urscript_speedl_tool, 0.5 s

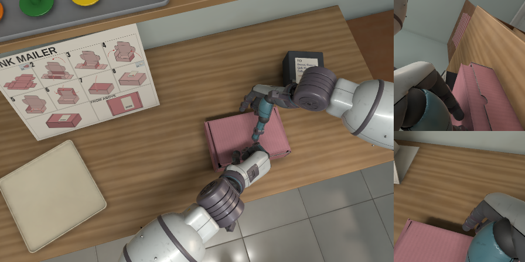R 176 900 297, -33 81 -49, -20 45 87, 71, tips 21 -3 154, 21 123 154, 9 54 93. L 148 886 193, -13 81 57, -92 10 -37, 2, tips 21 -42 153, 24 -75 155, 9 -54 92. Camera 1007, 2 96 28, 100 -2 0

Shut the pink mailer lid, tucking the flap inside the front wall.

speedl(in_tool([-0.031, -0.050, -0.154, 0.00, 0.00, 0.00]), a=5) # right
rq_move(158) # right
set_thumb([0.001, 0.032, 0.000]) # right
set_index([0.000, -0.035, 0.000]) # right
set_middle([0.000, 0.000, 0.000]) # right
speedl(in_tool([0.034, 0.006, 0.036, 0.00, 0.00, 0.00]), a=5) # left
rq_move(249) # left
set_thumb([0.002, 0.001, -0.001]) # left
set_index([0.000, 0.000, 0.000]) # left
set_middle([0.000, 0.000, 0.000]) # left
